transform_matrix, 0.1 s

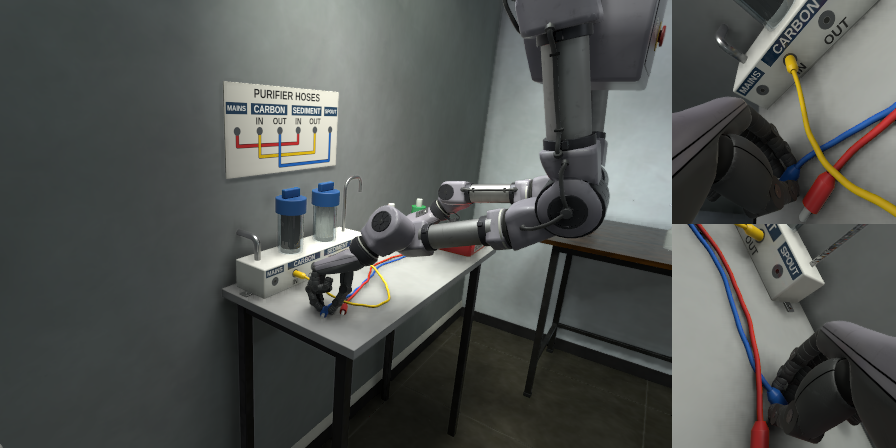R 414 -204 15, 18 -20 -96, 88 48 7, 9, tips 14 33 123, 22 59 125, 5 55 123, -11 40 59, -27 38 54. L 364 275 15, 1 27 -96, -97 -21 -7, 10, tips 13 -33 124, 21 -59 125, 5 -57 123, -12 -41 58, -27 -38 53. Base. Camera -129 897 421, 58 -76 -27, -79 -62 4
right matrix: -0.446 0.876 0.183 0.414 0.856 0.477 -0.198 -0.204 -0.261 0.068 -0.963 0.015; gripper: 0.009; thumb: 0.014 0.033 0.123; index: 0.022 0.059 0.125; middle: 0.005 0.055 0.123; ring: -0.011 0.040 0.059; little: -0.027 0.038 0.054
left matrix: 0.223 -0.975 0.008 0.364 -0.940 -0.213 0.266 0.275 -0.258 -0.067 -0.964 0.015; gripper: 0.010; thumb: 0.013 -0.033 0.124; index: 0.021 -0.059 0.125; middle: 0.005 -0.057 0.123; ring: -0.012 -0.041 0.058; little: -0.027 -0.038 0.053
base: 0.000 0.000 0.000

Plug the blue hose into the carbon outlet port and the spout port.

right matrix: -0.447 0.876 0.180 0.412 0.856 0.477 -0.200 -0.204 -0.261 0.064 -0.963 0.013; gripper: 0.000; thumb: 0.021 0.072 0.102; index: 0.020 0.035 0.114; middle: 0.005 0.040 0.114; ring: -0.011 0.041 0.058; little: -0.027 0.039 0.053
left matrix: 0.223 -0.975 0.004 0.363 -0.940 -0.214 0.266 0.275 -0.259 -0.063 -0.964 0.013; gripper: 0.000; thumb: 0.021 -0.071 0.103; index: 0.019 -0.037 0.115; middle: 0.005 -0.043 0.115; ring: -0.012 -0.042 0.058; little: -0.027 -0.039 0.053
